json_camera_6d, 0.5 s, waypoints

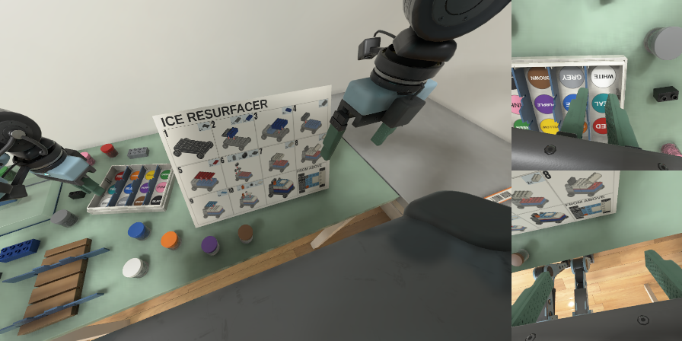R 189 -49 329, 0 60 80, 95 -26 20, 110. L -439 52 461, 0 59 80, -98 -16 12, 22. Base. Camera 477, 0 -60 -80
{"right": {"position": [0.189, -0.049, 0.329], "rotation": [-0.326, -0.757, 0.567, 0.945, -0.261, 0.196], "gripper": 0.110}, "left": {"position": [-0.439, 0.052, 0.461], "rotation": [-0.202, 0.788, -0.581, -0.979, -0.163, 0.119], "gripper": 0.022}, "base": [0.000, 0.000, 0.000]}

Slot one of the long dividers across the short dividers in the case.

{"right": {"position": [0.188, -0.049, 0.328], "rotation": [-0.326, -0.757, 0.566, 0.945, -0.261, 0.196], "gripper": 0.110}, "left": {"position": [-0.465, 0.132, 0.401], "rotation": [-0.727, 0.549, -0.414, -0.687, -0.584, 0.433], "gripper": 0.022}, "base": [0.000, 0.000, 0.000]}
